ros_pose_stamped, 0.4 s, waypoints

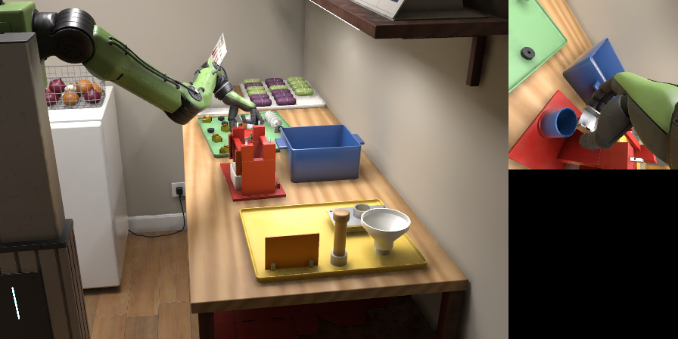R 394 -610 126, -39 -2 -92, 5 -100 0, 50, tips 15 14 124, 24 79 125, 6 79 125, -10 40 64. Base. Camera -1318 -395 763, 91 -13 -40, -14 -99 -1
pose: {position: {x: 0.3940, y: -0.6103, z: 0.1262}, orientation: {x: 0.980, y: 0.022, z: -0.197, w: 0.005}}
gripper: {position: 0.0501}
thumb: {thumb_x: 0.0146, thumb_y: 0.0139, thumb_z: 0.1245}
index: {index_x: 0.0236, index_y: 0.0792, index_z: 0.1254}
middle: {middle_x: 0.0060, middle_y: 0.0788, middle_z: 0.1248}
ring: {ring_x: -0.0098, ring_y: 0.0398, ring_z: 0.0643}
base: {forward: 0.0000, left: 0.0000, turn_left: 0.000}

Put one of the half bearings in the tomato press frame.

pose: {position: {x: 0.3943, y: -0.6103, z: 0.1380}, orientation: {x: 0.980, y: 0.022, z: -0.198, w: 0.007}}
gripper: {position: 0.0504}
thumb: {thumb_x: 0.0142, thumb_y: 0.0141, thumb_z: 0.1245}
index: {index_x: 0.0235, index_y: 0.0796, index_z: 0.1254}
middle: {middle_x: 0.0059, middle_y: 0.0792, middle_z: 0.1248}
ring: {ring_x: -0.0098, ring_y: 0.0399, ring_z: 0.0657}
